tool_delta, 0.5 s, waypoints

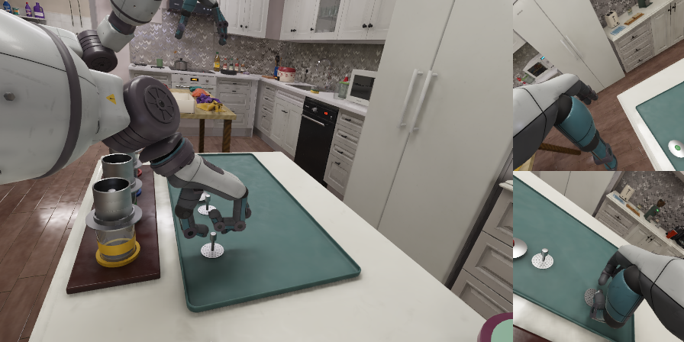R -44 313 417, 1 100 0, 94 0 34, 8, tips 24 38 134, 26 79 135, 9 54 93. L -183 -31 992, 0 100 0, -92 0 -38, 119, tips 22 14 152, 30 -130 154, 6 -130 154. Camera 353, 4 39 92, 99 -11 0

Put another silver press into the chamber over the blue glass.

R500500503500500500492t500507500i500490500m500500500 L500500500
